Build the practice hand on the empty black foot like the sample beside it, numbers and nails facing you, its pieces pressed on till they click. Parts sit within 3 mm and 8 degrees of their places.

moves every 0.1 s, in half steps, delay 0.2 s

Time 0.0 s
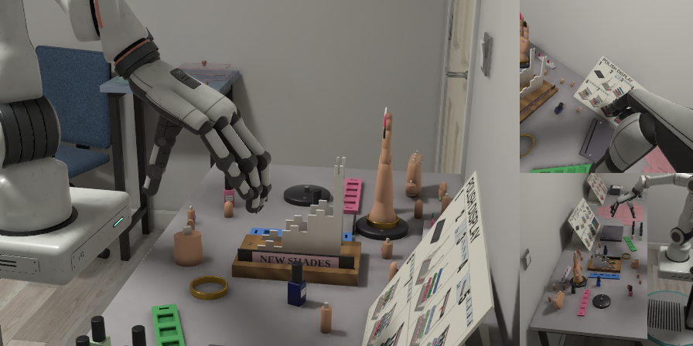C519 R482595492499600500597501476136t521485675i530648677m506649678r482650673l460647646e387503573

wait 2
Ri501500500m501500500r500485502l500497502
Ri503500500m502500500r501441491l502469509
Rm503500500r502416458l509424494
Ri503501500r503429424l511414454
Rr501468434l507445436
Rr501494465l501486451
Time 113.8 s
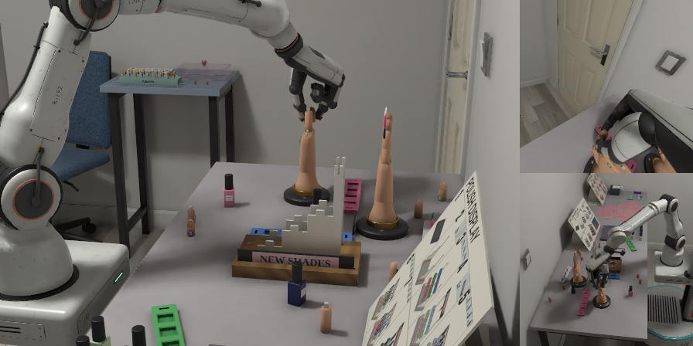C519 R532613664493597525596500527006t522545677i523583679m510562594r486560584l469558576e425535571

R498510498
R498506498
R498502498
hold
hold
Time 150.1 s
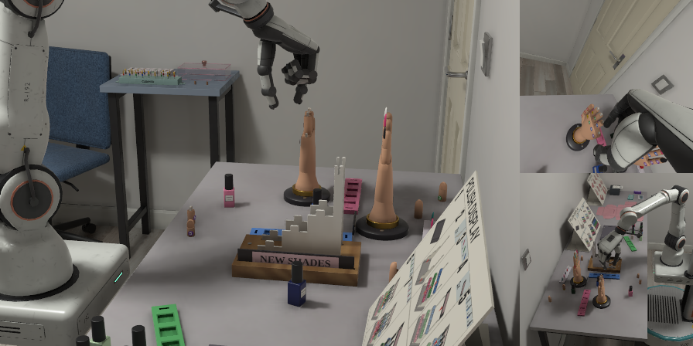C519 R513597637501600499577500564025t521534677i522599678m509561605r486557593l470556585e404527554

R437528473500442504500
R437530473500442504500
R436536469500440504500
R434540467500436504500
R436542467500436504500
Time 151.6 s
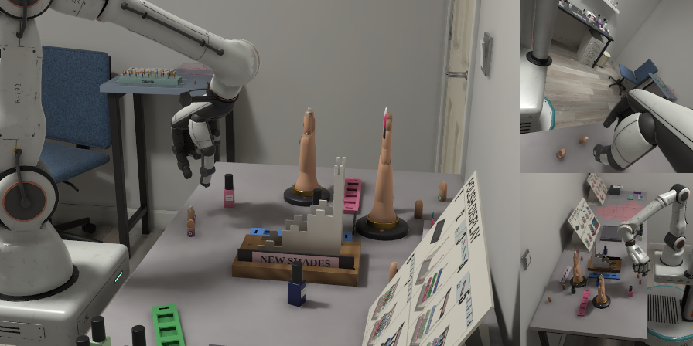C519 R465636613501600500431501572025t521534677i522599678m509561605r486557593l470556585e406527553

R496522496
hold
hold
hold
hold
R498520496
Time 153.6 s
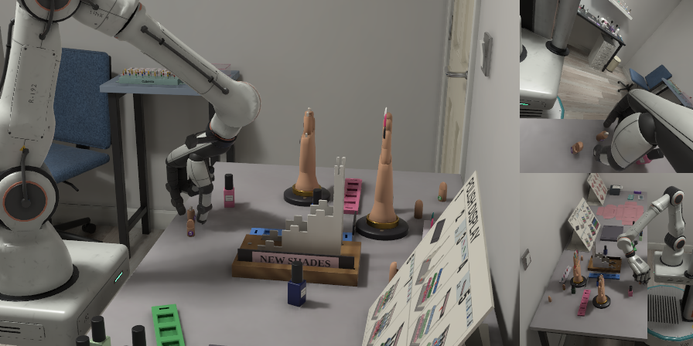C519 R463652611500600500427500568025t521534677i522599678m509561605r486557593l470556585e414529557

Rt500505500i500496500
Rt500505500
R498498498t500505500i500496500
Rt500504500i500496500
Rt500505500i500496500
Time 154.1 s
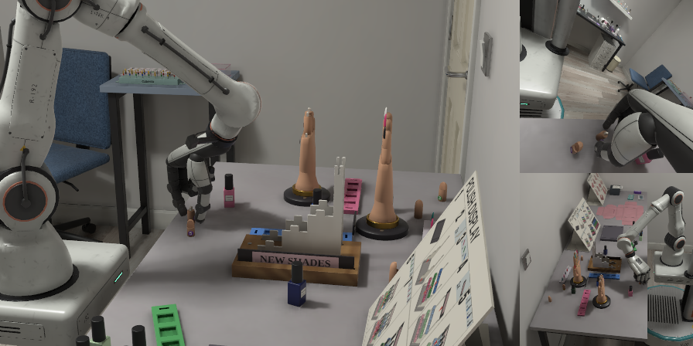C519 R463652612500600500427500568014t522543677i522594678m509561605r486557593l470556585e414529557

Rt500505500i500496500
Rt500505500i500496500
Rt500505500i500495500
Rt500505500i500495500
Rt499505500i500495500
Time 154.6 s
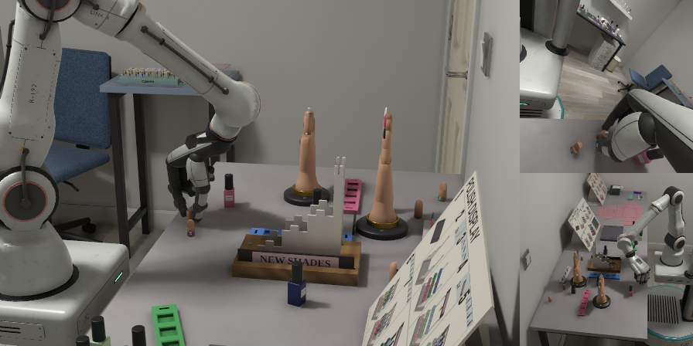C519 R463652612500600500427500568004t522550677i522588678m509561605r486557593l470556585e414529557

Rt500503499i500497499m500500499
R500496500t500507497i501493497m500500496r500500497l500500497
R500482500500502500500t501510496i502490496m500499495r500500496l501500496
R504462502500508500500i501491497m500500495r500500496
R516442507500524500500m500500495r500500496l501501496
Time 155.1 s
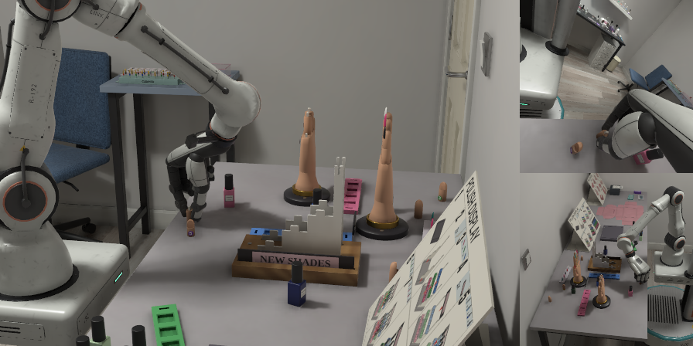C519 R463652612500600500427500569000t522552677i522585678m509562603r486557592l470556583e413528557

R529428517500542500500m500500496r500500496
R537430522500554500500m500500496r500501496l500501497
R539444522502558500500m500500496r499501496l500501497
R543450524502562500500
R545454524502562498500m500500496r499501496l500501497
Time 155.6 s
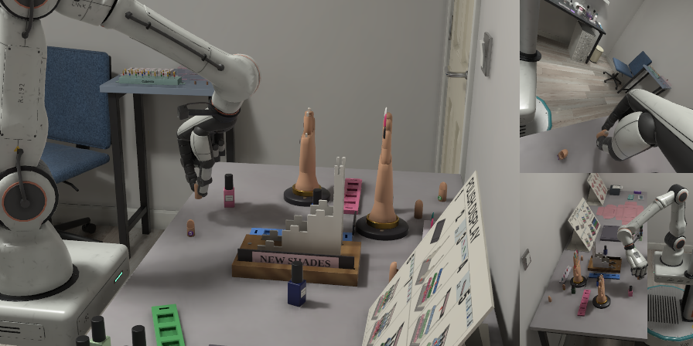C519 R471634617499600499459500591000t522552676i522585678m509562596r486558585l470557577e404527552

R545456524502562498500m500500496l500501497
R545456524502562498500
R545456522502562498500m500501497r500502498l500501498
R545458522502562496500
R541462520500558496500
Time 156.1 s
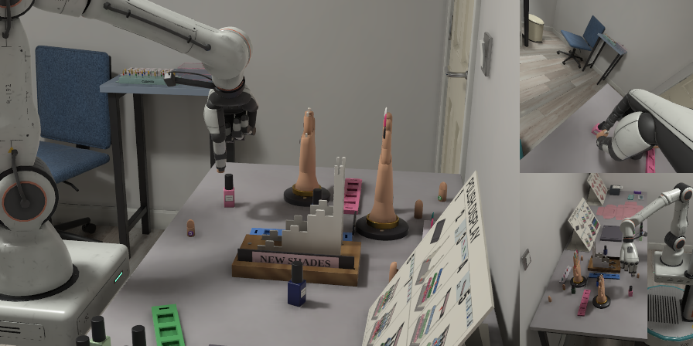C519 R484623623498600499516501599000t522552676i522585678m509562591r486559581l469559573e396526549

R539464520500554496500m500501499r499502499
R537468518500552496500
R537470516500550496500
R535474516500548498500
R537474516502548498500
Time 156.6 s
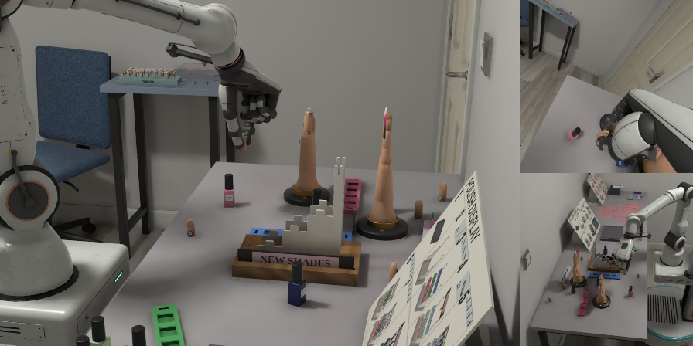C519 R494615628499600499559501581001t522552676i522585678m509564589r485561579l469559572e393526547

R537478514500546498500
R537478514498548496500
R541478516498552496500
R543478518500554498500
R547480518500558498500
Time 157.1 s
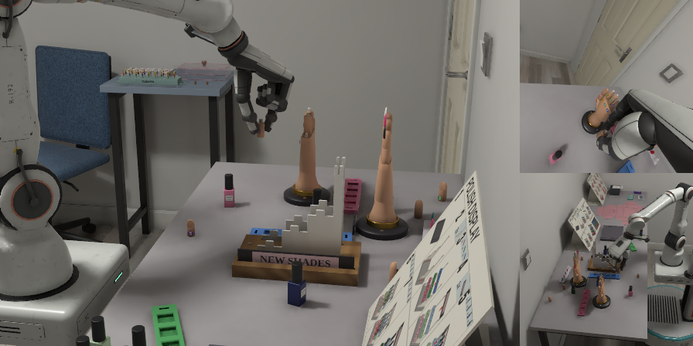C519 R504608633499600500588501547001t522552676i522585678m509564589r485561579l469559572e398526550

R549482518498560498500
R549488518498560498500
R549492518498562498500
R549496516496560500500
R545500516496556500500
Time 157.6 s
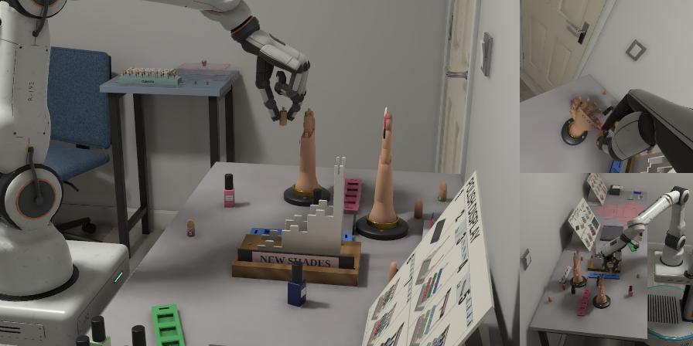C519 R517604638499600501600501493001t522552676i522585678m509564589r485561579l469559572e411529564

R537506512498546500500
R524508509498532498500
R512506503498516498500
R504504500498506500500
hold
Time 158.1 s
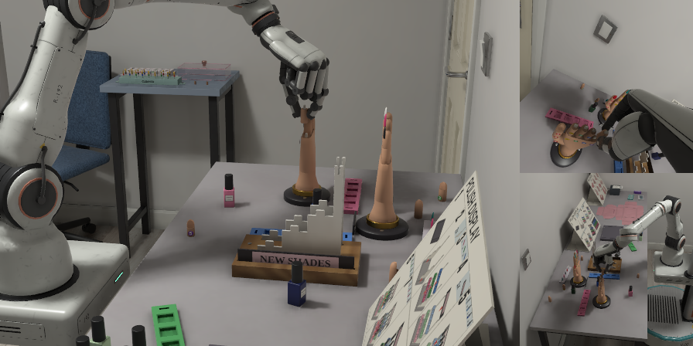C519 R527604642500600500588500453001t522552676i522585678m509564589r485561579l469559572e423536577

hold
hold
R500512496
R500524494
R500526494
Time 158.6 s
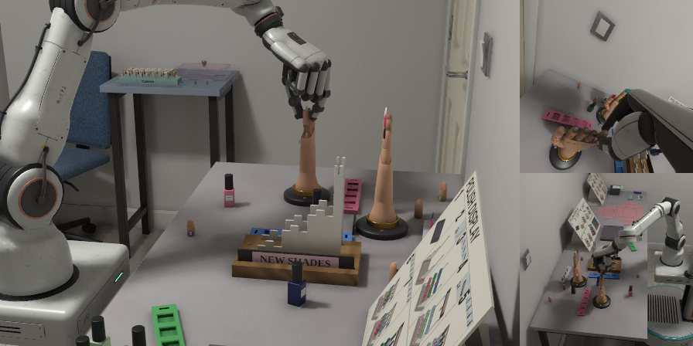C519 R527605641500600499588500452001t522552676i522585678m509564589r485561579l469559572e424536578

R500516498
R498514498
R498512498
R498506498
hold
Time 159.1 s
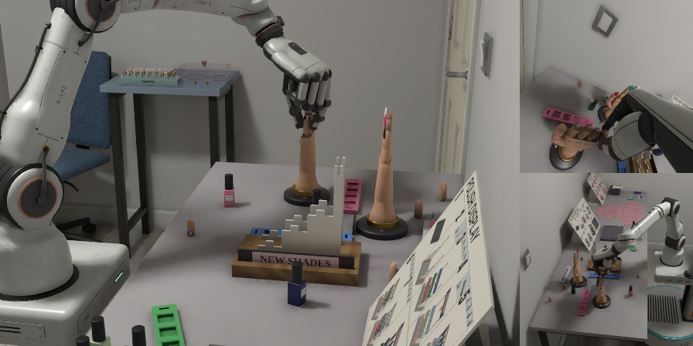C519 R527611641500600499588500452001t522552676i522585678m509564589r485561579l469559572e424536578

hold
Rt500507498i501493498
Rt500502499i500498499
Rt500499500i500501500
Rt500499500i500501500
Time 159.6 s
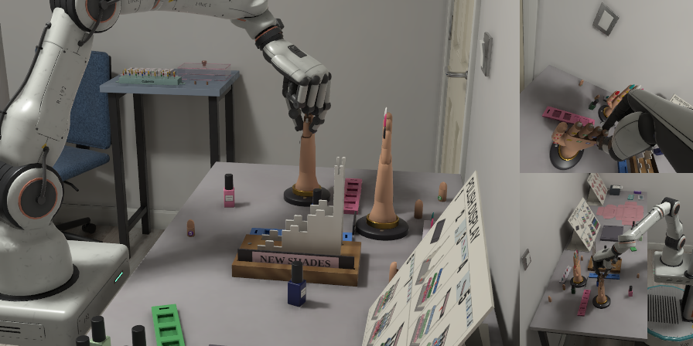C519 R527612641500600499588500452003t521551676i522586678m509564589r485561579l469559572e424536578

Rt500498500i500502500
Rt500498500i499502500
Rt500493500i499506500m500499502r500499502l500499502
Rt500487500i499511500m500500503l500500504
Rt500487500i500510500m500498510r500497508l501499505
Rt500491500i500505500m500499506r500498505l502497508
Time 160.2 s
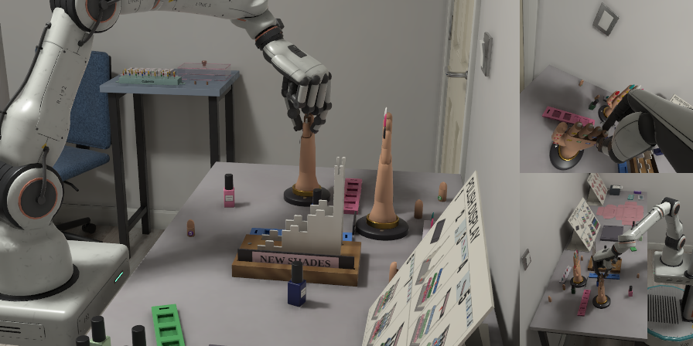C519 R527612641500600499588500452010t521546677i521591678m509563590r485560580l468559573e424536578

Ri500501500m500499510r501496506
Rt500498500m500500508r501498505l500500504
R498494498l500500503
R498476498m499500503r500500503
R500460496r500500502
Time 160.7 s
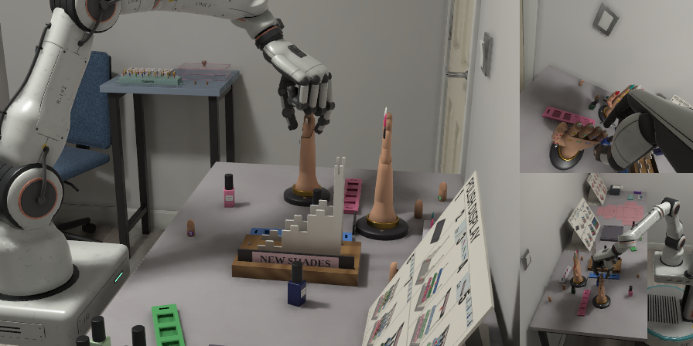C519 R527611641500600499588500452024t521535676i521599678m509562603r486556590l469557582e424536578

R512456491m500500501r499501502l501499501
R523464487
R535482482r500501502
R539494478
R525506485
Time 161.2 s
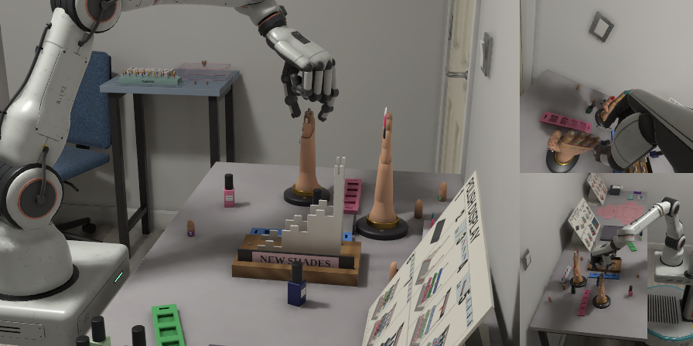C519 R531603639500600499588500452024t521534676i521599678m509561605r486557593l470555585e426537578

R508512494
R498518498
R496526498
R498542498
R498552498
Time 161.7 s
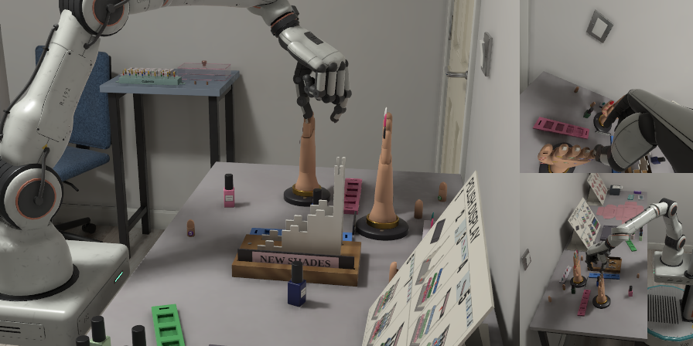C519 R536604637500600500588500452024t521535676i521599678m509561605r486557594l470555585e428538578

R498554496
R500554496t502498502
hold
Rt502497503
R498548498t502496503
